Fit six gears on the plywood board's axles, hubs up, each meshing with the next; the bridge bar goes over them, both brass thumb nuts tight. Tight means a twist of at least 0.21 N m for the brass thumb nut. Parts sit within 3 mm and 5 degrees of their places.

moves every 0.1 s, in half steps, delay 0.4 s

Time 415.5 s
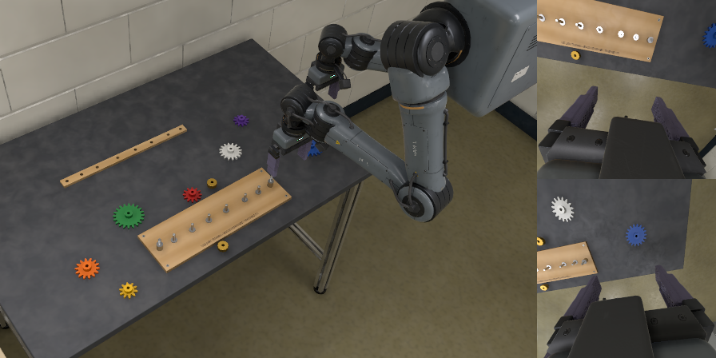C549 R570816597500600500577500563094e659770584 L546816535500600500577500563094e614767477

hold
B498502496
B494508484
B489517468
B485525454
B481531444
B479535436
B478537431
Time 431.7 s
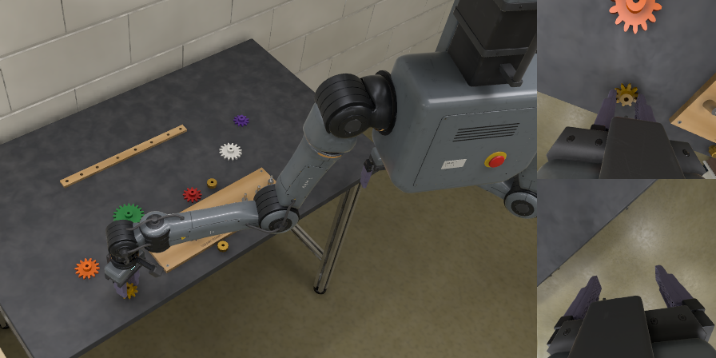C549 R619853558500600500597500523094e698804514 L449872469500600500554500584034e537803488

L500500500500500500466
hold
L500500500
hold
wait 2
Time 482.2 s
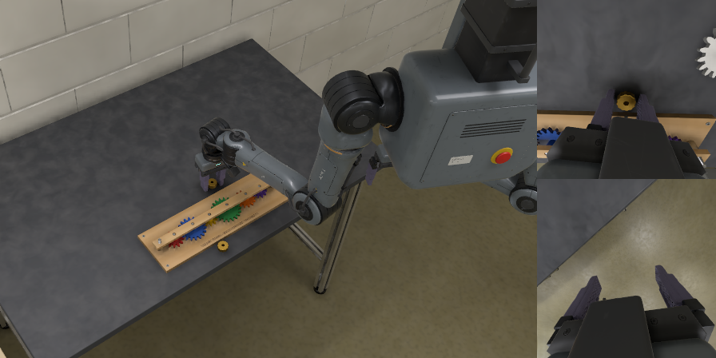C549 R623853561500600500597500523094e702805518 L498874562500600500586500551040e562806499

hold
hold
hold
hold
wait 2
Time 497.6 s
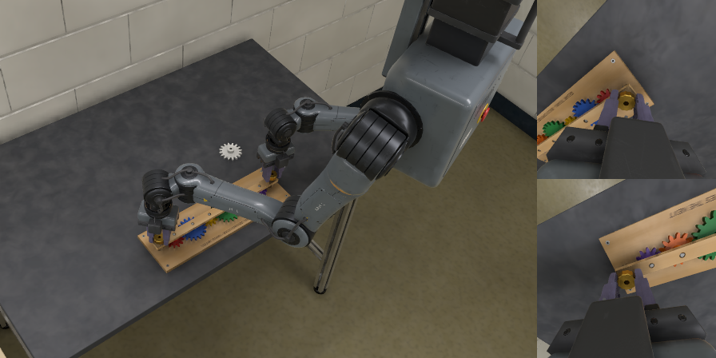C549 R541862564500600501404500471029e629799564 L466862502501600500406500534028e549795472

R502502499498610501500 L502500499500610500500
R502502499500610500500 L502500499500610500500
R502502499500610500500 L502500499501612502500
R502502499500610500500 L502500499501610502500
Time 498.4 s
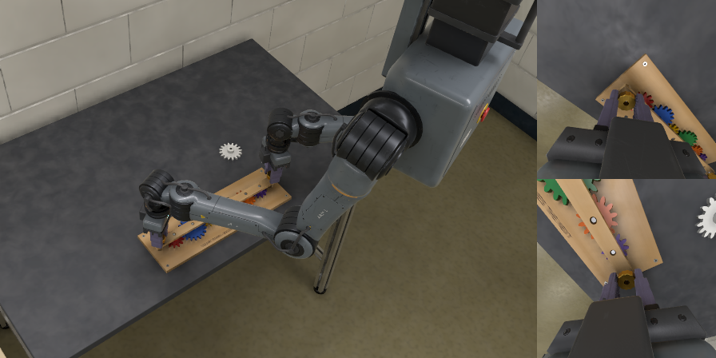C549 R541863564500600500481500598029e631799562 L466862502500600500543500590028e548796466

R500502500500608500500 L502500499500610500500
R500502500501610502500 L500500497500610500500
R500502500501610502500 L499500498500610500500
R500502500500608500500 L500500500500610500500
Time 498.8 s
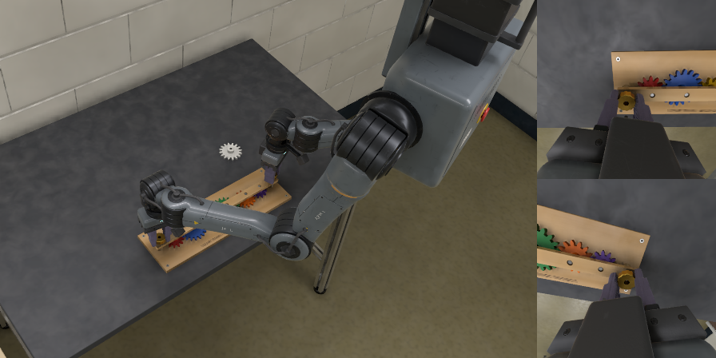C549 R541863564500600500560500580029e627798561 L466862502500600500596500528028e543794464

R500502500498608501500e477494478 L500500500501610502500
R500500500498608501500e490498485 L500500500501610502500
R500500500500608500500e494498489 L500500500501610502500
R500500500500610500500e495498491 L500500500501610502500
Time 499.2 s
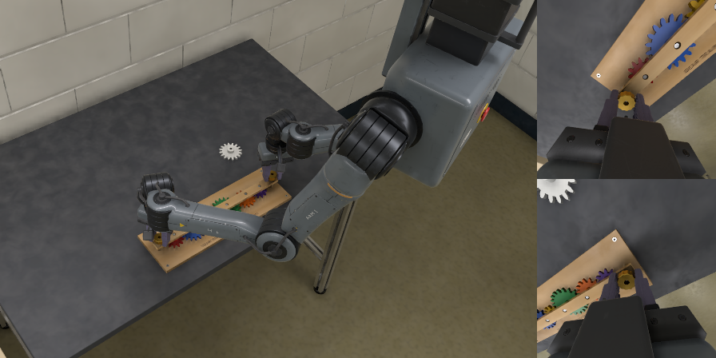C549 R541863564500600500600500508029e622797557 L466862502501600500585500447028e534791461

R500500500500608500500e499500496 L500500500501608502500
R500500500500608500500e502502499 L500500500501608502500
R500500500501608502500e502502499 L500500500501608502500
R500500500500608500500e502502499 L500500500501608502500
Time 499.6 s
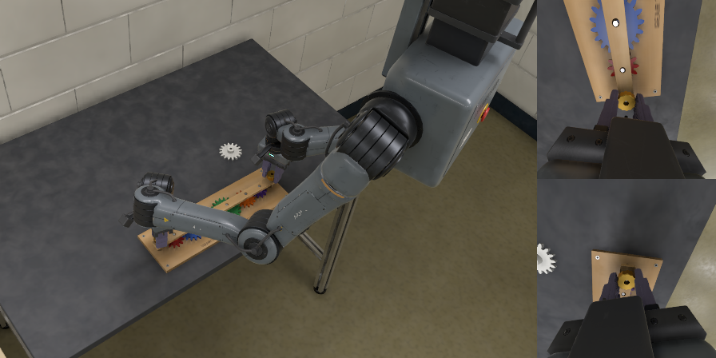C549 R541863564500600500573500431029e619797555 L466862502501600500517500401028e525786455

R500500500500602500500e502500499 L500500500503600500500
R500500500500562500500 L500500500502562499500
R502500499500520500500 L500500500500522500500
hold
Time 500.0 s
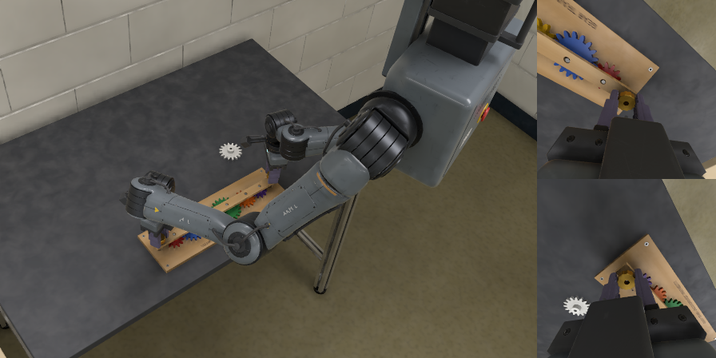C549 R541863564500600500498500400029e619797555 L466862502500600500438500421028e518781450

hold
R502500499500500500515 L500500500500500500514
R500500500500500500508 L500500500500500500508
hold
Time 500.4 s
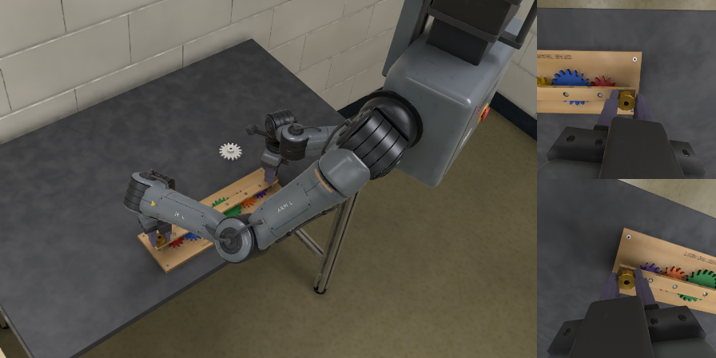C549 R541863564500600500461500408029e619797554 L466862502500600500413500450028e516779449

hold
hold
hold
hold
hold
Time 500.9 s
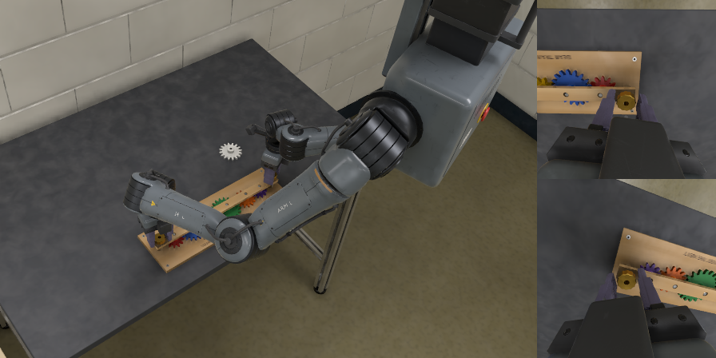C549 R541863564500600500461500408044e619796554 L466862502500600500413500450036e516779449

R500500500500476500500 L500500500500474500500
R500500500500432500500 L500500500500430500500
R503500500500400500500 L503502500500402500500e527524514
R503500500500392500500 L502500499500392500500
R500500500500392500500 L502500499499390498500
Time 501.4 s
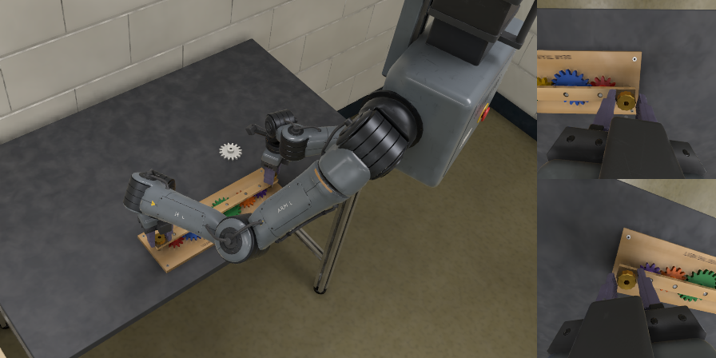C549 R541863564500600500463500407037e620797555 L466862502500600500415500448036e517779449

R499500498498392501500 L497500500499392498500e533524524
R500500500498392501500 L500500500500392500500
R503500500500394500500 L503500500498392501500
R500500500500394500500 L500500500497392500500
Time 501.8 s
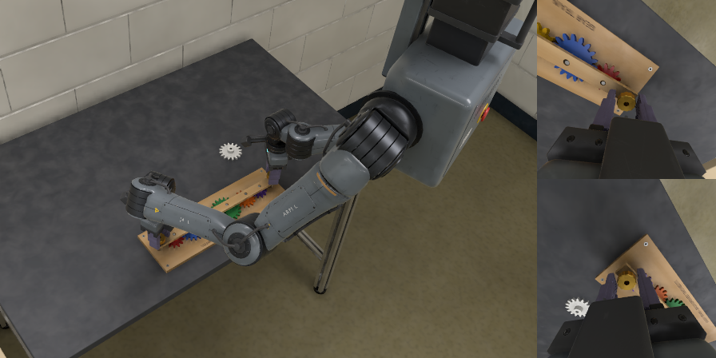C549 R541863564501600500536500407037e625798560 L466862502501600501473501404036e522784452

R498500501498392501500 L498500501499392498500e544524528
R500500500500392500500 L500500500500394500500
R502500499500392500500 L502502499498394501500
R497498500500394500500 L500500500497392500500
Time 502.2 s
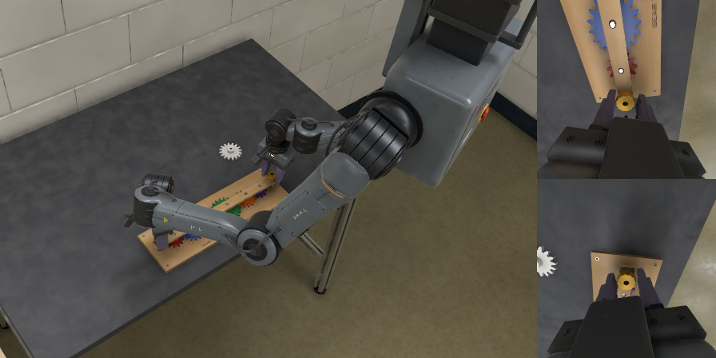C549 R541863564500600501593500464037e629799562 L466862502500600501554500416036e531789458

R498500501500394500500 L498500501500392500500
R501500502500392500500 L498500501498394501500
R502500499499392498500 L502500499497394500500
R499500498499394498500 L500498500500392500500
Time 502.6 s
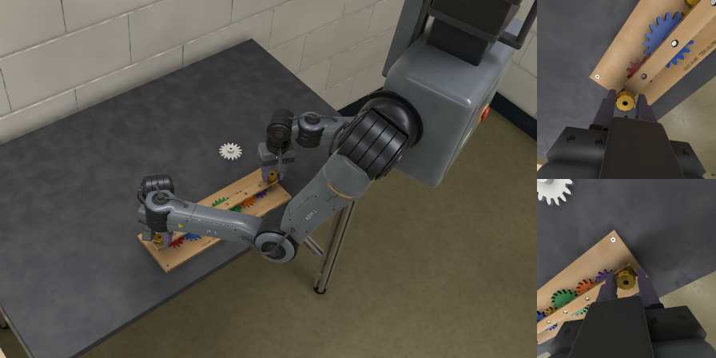C549 R541863564500600500589500546037e631799563 L466863501501600501599499483036e540794463

R498500501500392500500 L498500501498392501500
R500500500500392500500 L500502500497394500500
R500500500500394500500e478496511 L500500500500394500500
R499500498500394500500 L500498500500392500500
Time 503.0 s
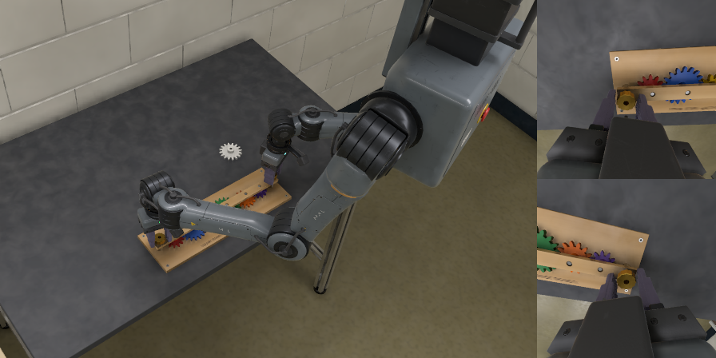C549 R541863564500600500526500597037e630799563 L466862502501600501578499562036e546795466

R498500501500392500500 L498500501498392501500
R500500500500392497500 L500500500497392500500
R500500500500392497500 L500500500499392498500
R497500500500392500500 L497500500500394500500
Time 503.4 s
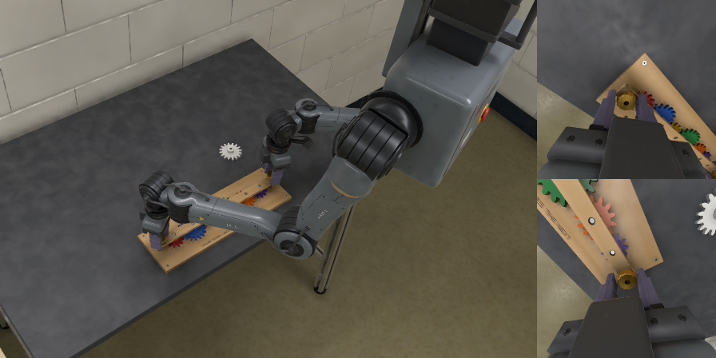C549 R541863564499600500446499584037e627798566 L466863501501600501506499600036e549796468

R501500502500392500500e486496511 L500500500498394501500
R503500500499394498500e497500497 L501500502497392500500
R502500496499394498500e501500494 L502500499499392498500
R498500501500392500500e502500499 L499500498500392500500
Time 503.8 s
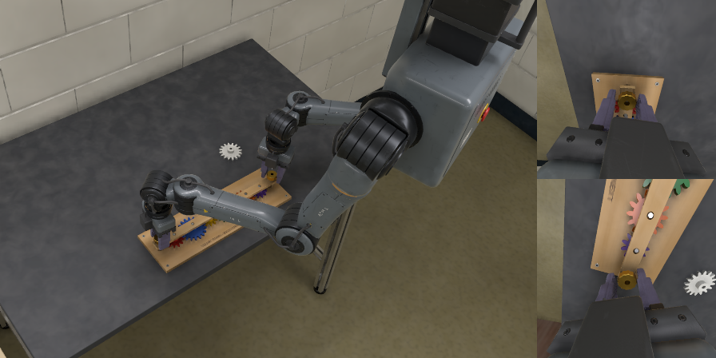C549 R541863564500600500401500515037e620797571 L466862502501600501430500571036e549796471

R498500501500390500500e500502500 L498500501498392501500
R500500500500416500500e500500500 L501500502499418498500
R500500500500462500500 L500498500499464498500
hold
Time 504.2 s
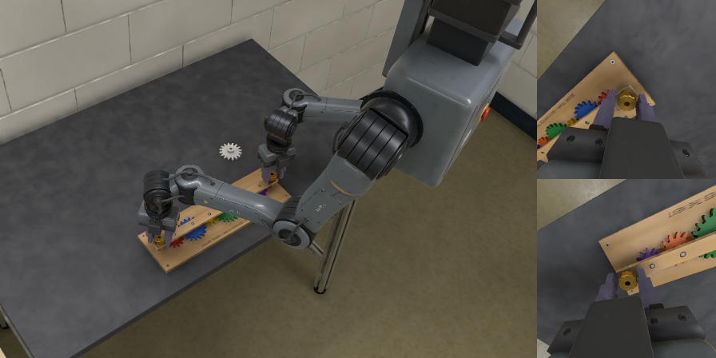C549 R541863564500600500422500437037e620797570 L466862502501600501400501496036e548794476

L499500498498500501500
R500500500500500500463 L500500500500500500463
hold
hold
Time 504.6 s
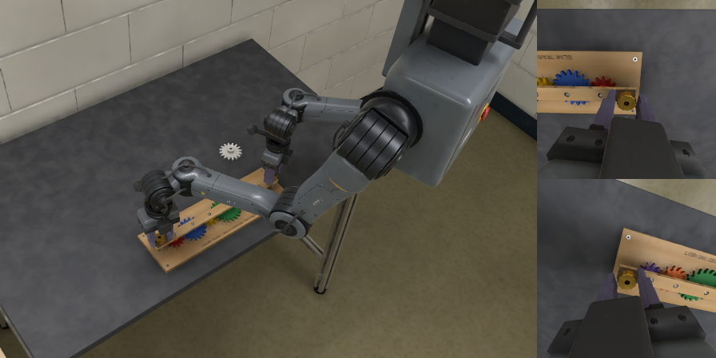C549 R541863564500600500460500408037e620797571 L466862502501600501413501450036e546793479

hold
hold
hold
R500498500500524500500 L500500500500526500500
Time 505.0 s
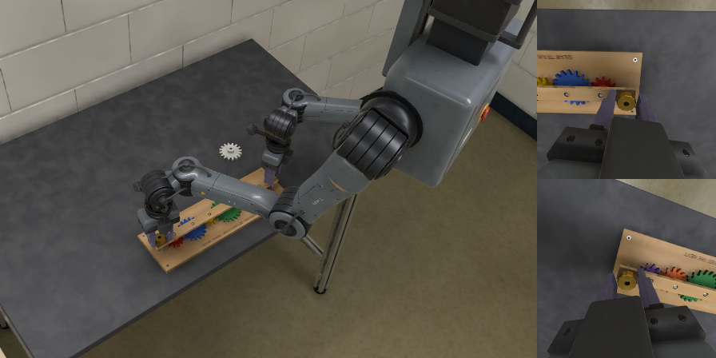C549 R541863564500600500461500408037e620797571 L466862502501600501414501450029e546793479

R500498500500570500500 L500500500500570500500
R500498500500600500500 L500500500500598500500
R500498500500608500500 L500500500501608502500
R500498500500610500500 L500500500501610502500
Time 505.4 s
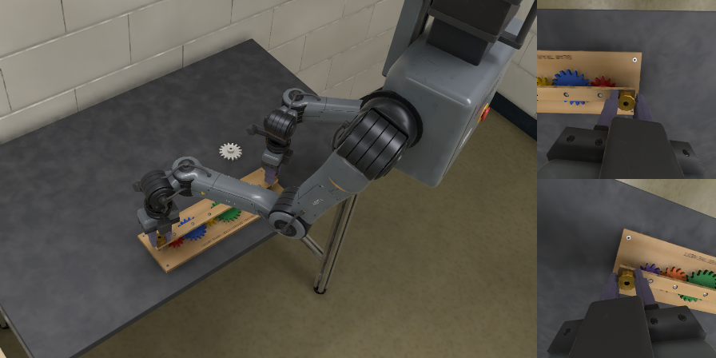C549 R541863564500600500458500409029e621797570 L466862502501600500412501452028e546793478

R500498500500610500500 L501500502500610500500
R500498500500610500500 L501500502500610500500
R501498502500610500500 L501500502501610502500
R501498502500610500500 L503500500501610502500
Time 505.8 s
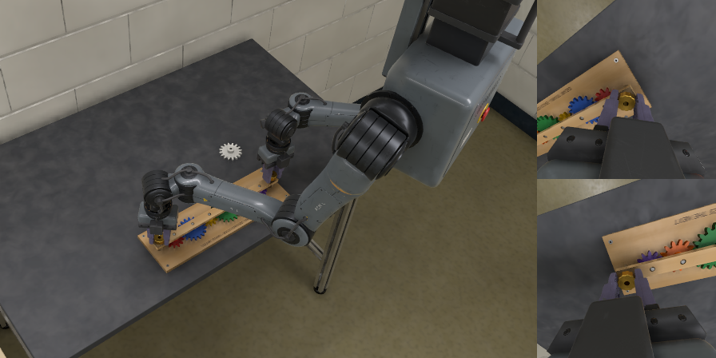C549 R541863564500600500408500461029e626798566 L466862502501600501403500524028e549795473

R501498502500610500500 L503500500500610500500
R501498502500610500500 L503502500500608500500
R501498502500610500500 L502502499500608500500
R503498500500610500500 L502502499500610500500
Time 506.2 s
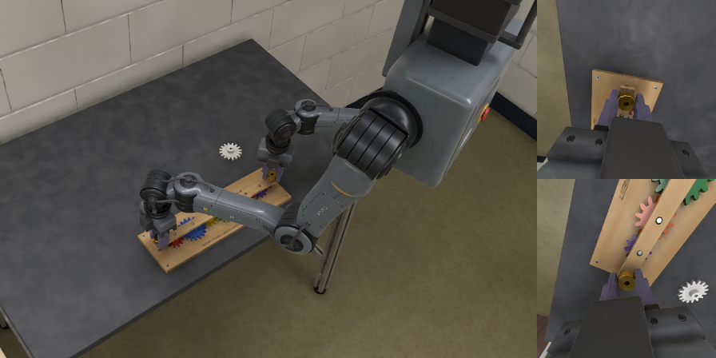C549 R541863564500600500409500542029e630798564 L466862502500600500453500588028e549796469

R503498500500608500500 L502502499500610500500
R503498500500608500500 L502500499502610499500
R502498499500608500500 L502500499502608499500
R502498499500610500500 L502502499501608502500
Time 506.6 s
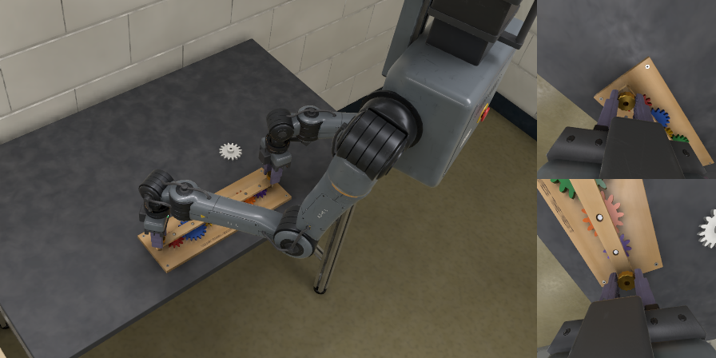C549 R541863564500600500471500596029e631799563 L466862502500600500534500594028e548796467

R502498499500608500500 L502502499501610502500
R502498499500608500500 L500502497500610500500e460488483
R502498499500608500500 L500502497500610500500
R502498499500608500500 L500502497500608500500
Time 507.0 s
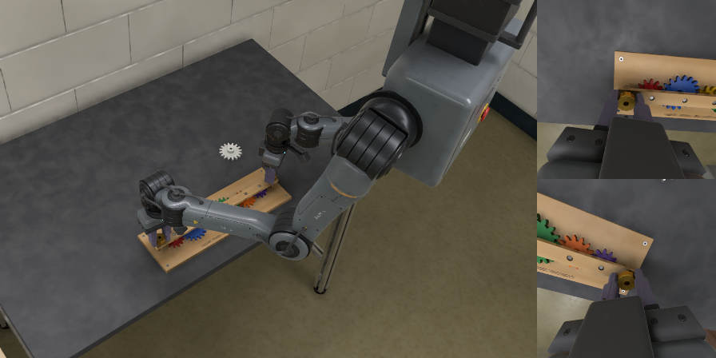C549 R541863564500600500552500585029e630799561 L466862502501600500593499538028e544795465

R502500499500608500500 L500502497500608500500
R502500499500608500500 L499502498501610502500
R502500499500608500500e467492476 L499502498501610502500
R500500497500610500500e471492475 L499500498501610502500
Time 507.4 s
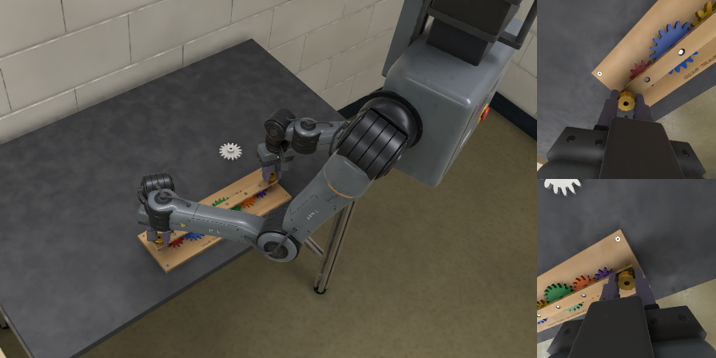C549 R541863564500600500598500519029e626798560 L466863502501600501590500456028e535792461

R500500497500610500500e485496482 L499500498501608502500
R499498498500608500500e492500494 L499500498501608502500
R500498500501608502500e500500497 L499500498501610502500
R500498500501608502500e502500499 L500500500501610502500
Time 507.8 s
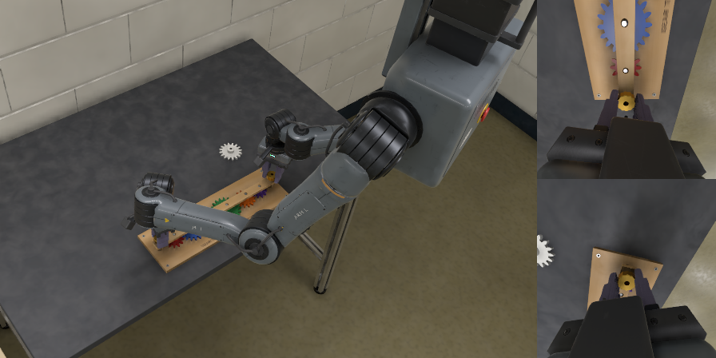C549 R541863564500600500579500439029e620797555 L466863502501600500528500404028e525786455

R500500500500608500500e500500500 L500500500503608500500
R500498500500582500500e501502502 L500500500502582499500
R500498500500538500500 L500500500500538500500
R500498500500510500500 L500500500500510500500
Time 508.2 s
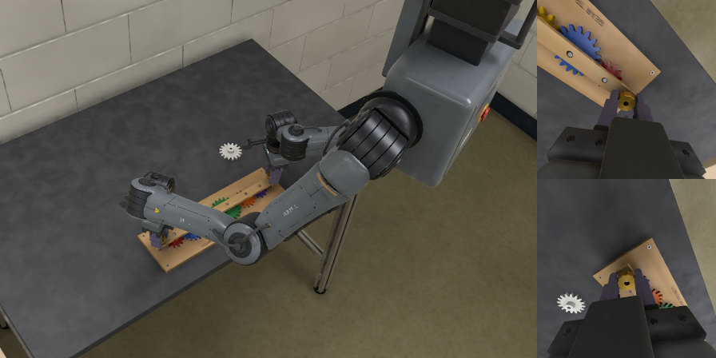C549 R541863564500600500508500400029e620797554 L466863502501600500447500415028e519781450

hold
hold
hold
hold
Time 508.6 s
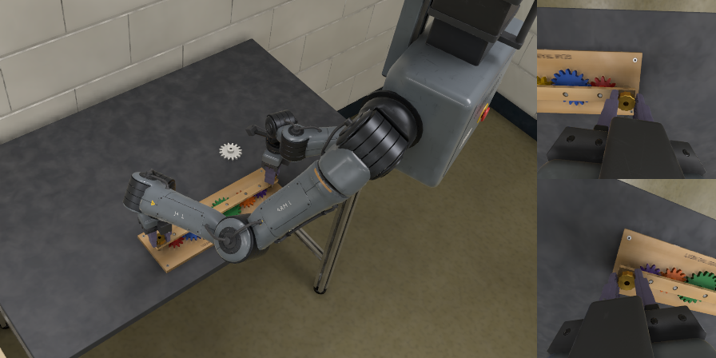C549 R541863564500600500461500408029e619797554 L466863502500600500413500450028e516779449

hold
hold
R500496500500500500515 L500500500500500500514
R500496500500500500508 L500500500500500500508
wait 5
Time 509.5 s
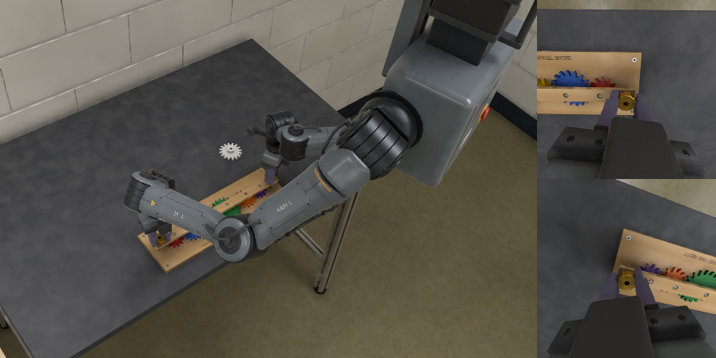C549 R541863564500600500460500408037e619796554 L466863502500600500413500450036e516778448

hold
R500502500500474500500 L500500500500474500500
R500500500500430500500 L500500500500430500500e519518510
R501500502500402500500 L501502502500402500500
R501500502500392500500 L501502502500392500500
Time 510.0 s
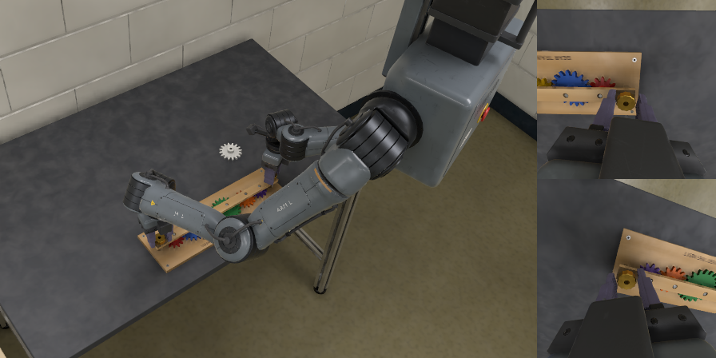C549 R541863564500600500460500408037e619797554 L466863502500600500413500450036e516778448

R499500498500392500500 L500500500500392500500e531524519
R499500498498392501500 L500498500500392500500
R503500500498392501500 L501500502499392498500
R502500499500392500500 L500500500499392498500e539524528
